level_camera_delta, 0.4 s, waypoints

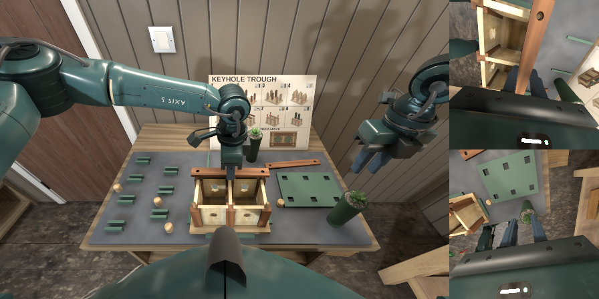R 326 326 267, 0 100 -1, 100 0 0, 28. L 16 394 311, 1 100 0, 0 0 100, 25. Base. Head 0 45. Camera 555, 0 71 71, 100 0 0

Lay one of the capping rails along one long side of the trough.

R500500500500500500500 L500516500500500500475 B500500500
